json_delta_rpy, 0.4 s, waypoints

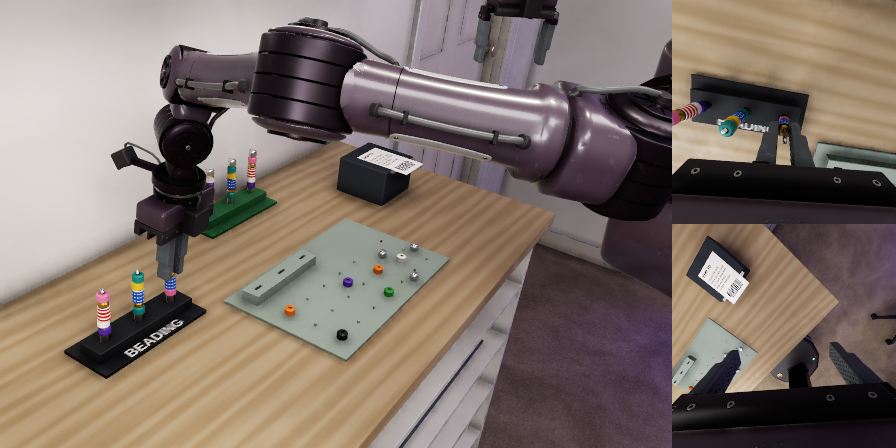R 555 -229 1209, 0 0 -100, -43 -90 0, 110. L 565 435 960, 9 4 -100, 40 -92 0, 13. Base. Camera -205 831 1509, 65 -59 -47, -62 -77 11

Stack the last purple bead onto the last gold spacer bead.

{"right": {"position": {"x": 0.2, "y": 0.2, "z": 0.0}}, "left": {"position": {"x": 0.2, "y": -1.9, "z": 0.4}, "rotation": {"roll": 0.1, "pitch": 0.0, "yaw": 0.0}, "grip": 0.21}, "base": {"forward": 0.0, "left": -0.1, "turn_left": 0.0}}
